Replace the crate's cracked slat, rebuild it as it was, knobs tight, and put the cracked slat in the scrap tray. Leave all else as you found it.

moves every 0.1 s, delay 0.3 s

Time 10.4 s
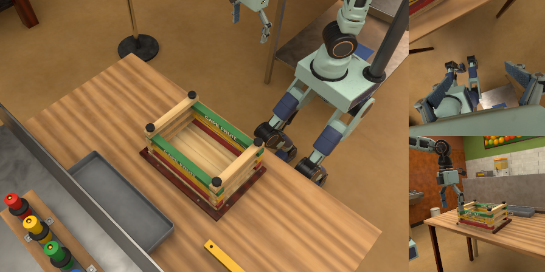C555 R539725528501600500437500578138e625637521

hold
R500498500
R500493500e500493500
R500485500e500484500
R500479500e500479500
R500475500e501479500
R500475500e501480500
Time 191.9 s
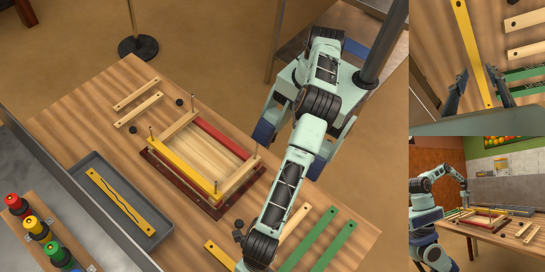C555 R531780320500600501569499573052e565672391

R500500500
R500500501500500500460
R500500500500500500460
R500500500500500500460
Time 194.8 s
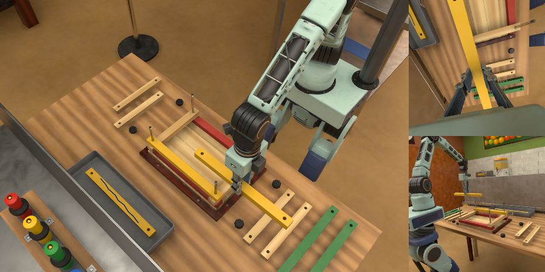C555 R523730379500600499569500573027e574614439

R491498563
R491501563
R490506563
R491510561
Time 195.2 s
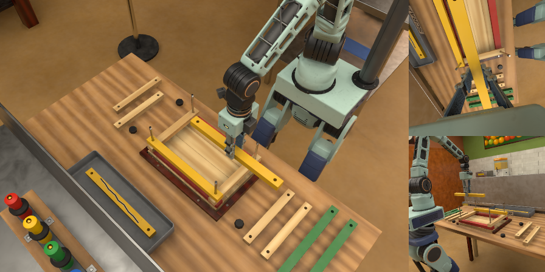C555 R520727406500600499569500572027e577608455

R492516557
R493521550
R495523533
R497520516
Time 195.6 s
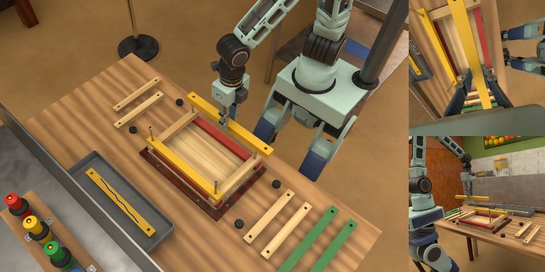C555 R516731433501600499569500572027e578606464

R499511505
hold
hold
hold
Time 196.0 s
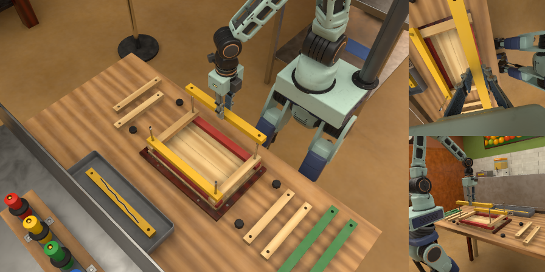C555 R514739445501600500569499572027e574607462

hold
R499501499
R500503499
R500505499
R501506500
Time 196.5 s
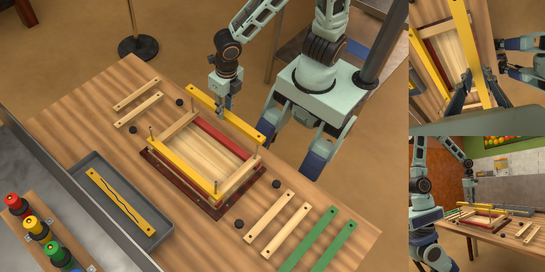C555 R514740445500600500569500572027e574607461

R500506500
R500505500
R500505500
R500505500
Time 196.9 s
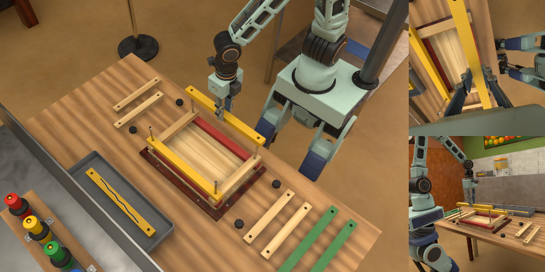C555 R514742445500600500569500572027e573608460

R500506500
R500505500
R500503500
hold
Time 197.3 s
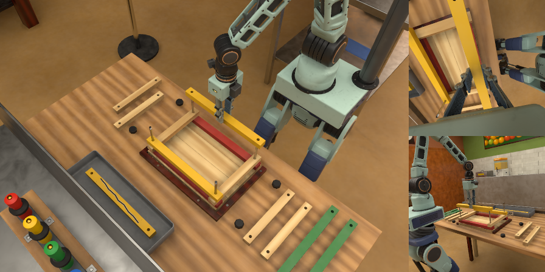C555 R514744445500600500569500572027e571609458

hold
R501500500
R501497500
hold
hold
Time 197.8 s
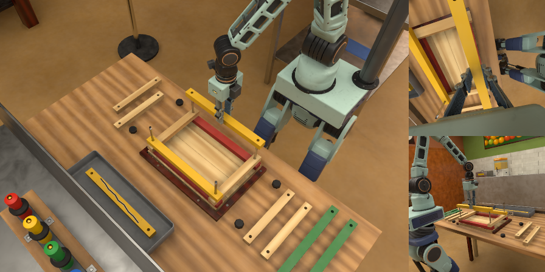C555 R514745445500600500569500572027e571609458

R500502500
R500505500
hold
hold
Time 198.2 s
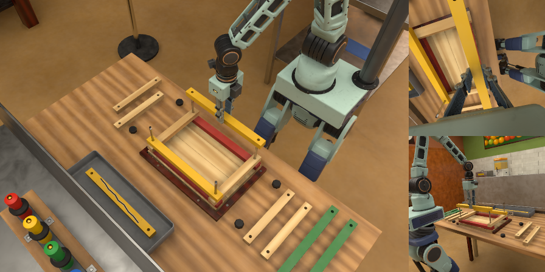C555 R515744445500600500569500572027e572608459

hold
R500510500
R500522500
R500530499
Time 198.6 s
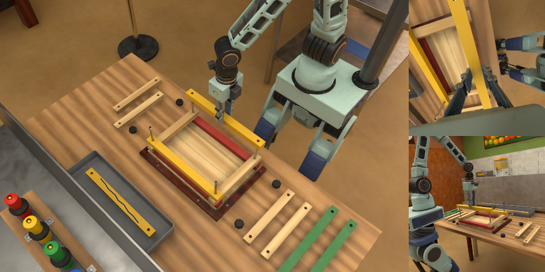C555 R515745445500600500569500572027e571609458

R500532499
R500532500
R500528500
R500520500
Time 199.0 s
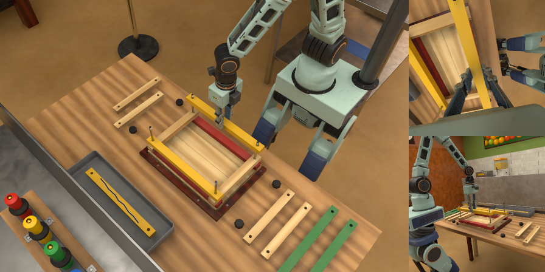C555 R515755445501600500569499572027e562613451

R500512500
R500505500
hold
R500500500
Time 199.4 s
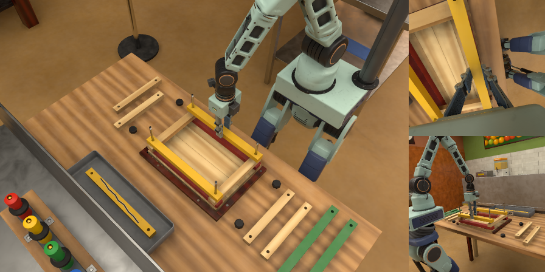C555 R515766445500600500569499572027e554617448

hold
R500500500500500500525
hold
hold
hold
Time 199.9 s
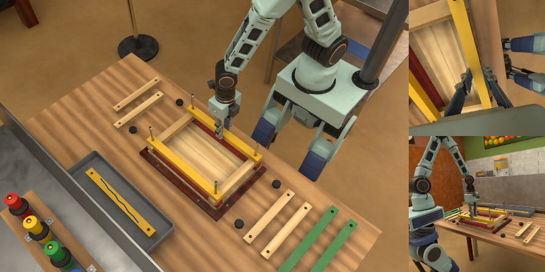C555 R515767445500600500569500572027e553618448

hold
hold
R500498500
R500488500
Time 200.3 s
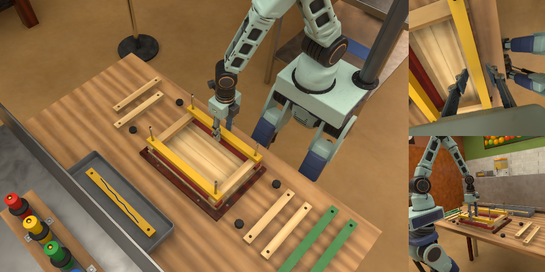C555 R515767445500600500569500572052e553618448

R501474499
R503458496500498500500
R506447491500494500500
R513448479500488500500
R520455466501482500500
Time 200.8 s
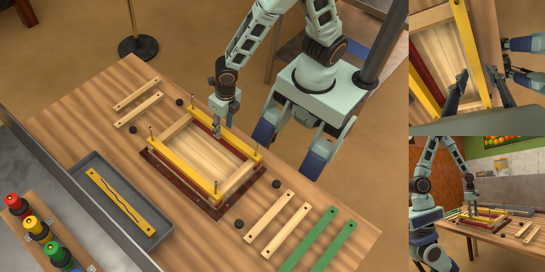C555 R515759445500600500569500572052e563612452

R526470455501476500500
R530483447501472499500
R532496445500471499500
R532504444500471499500
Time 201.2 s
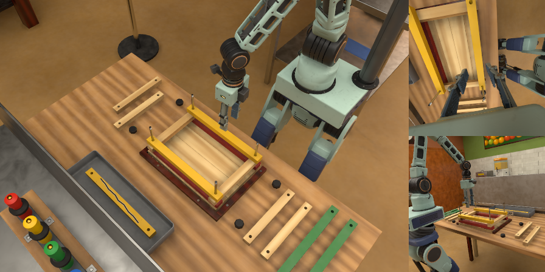C555 R521738434499600500552500585052e579606462

R533511444500470499500
R533516445499471500500
R532521446499472500500
R531524447499472499500
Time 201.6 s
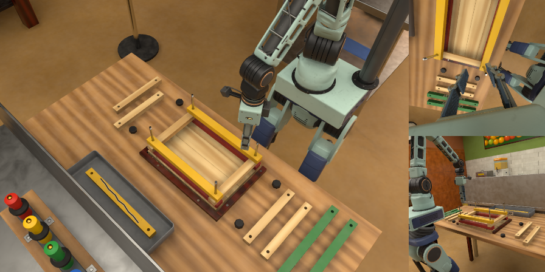C555 R535737411500600502512498599052e580608454

R529528449499473499500
R529531450499474499500
R528535452499475499500
R526538455498476500500
